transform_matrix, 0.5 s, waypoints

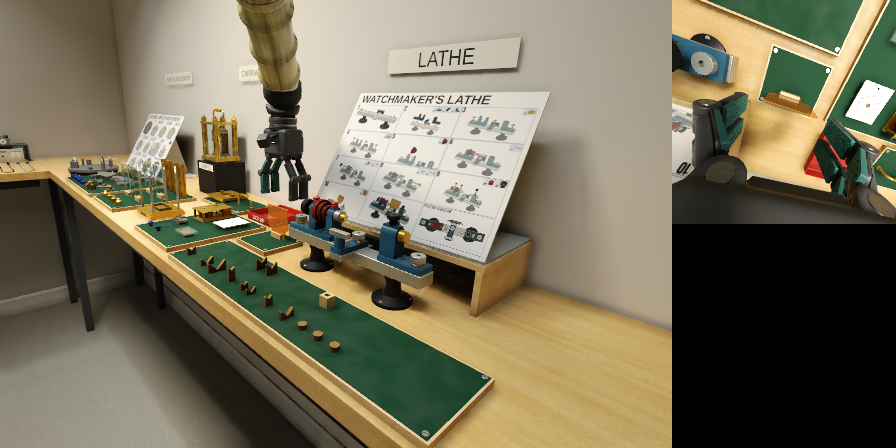R 894 160 111, 0 -1 -100, 4 100 -1, 94. Base. Camera 312 -523 305, 72 63 -29, 67 -74 3
matrix: -0.999 0.038 -0.001 0.894 0.038 0.999 -0.005 0.160 0.001 -0.005 -1.000 0.111; gripper: 0.094
base: 0.000 0.000 0.000

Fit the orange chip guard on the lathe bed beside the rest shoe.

matrix: -0.997 0.082 0.000 0.896 0.082 0.997 -0.001 0.165 0.000 -0.001 -1.000 0.071
